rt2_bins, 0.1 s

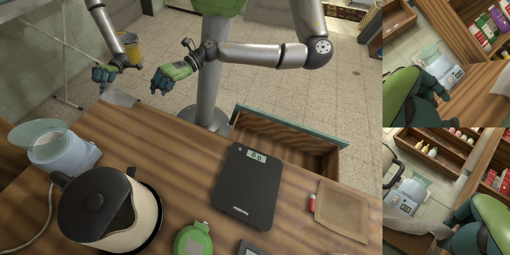R 536 -335 867, 91 12 -41, 41 2 91, 0, tips 14 40 125, 19 52 126, 7 45 63, -11 43 56, -22 42 51. L 525 -73 943, 46 -34 -82, -65 49 -58, 15, tips 15 -25 124, 15 -68 125, 6 -43 74, -10 -40 66, -21 -39 60. Camera 911 172 1388, -53 -16 -83, -33 94 2

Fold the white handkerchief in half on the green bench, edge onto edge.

0 128 128 128 128 128 128 255 128 128 128 128 128 128 128 128 128 128 128 128 128 128 128 126 126 126 126 126 129 212 128 130 128 129 126 128 128 128 128 128 128 128 128 128 128
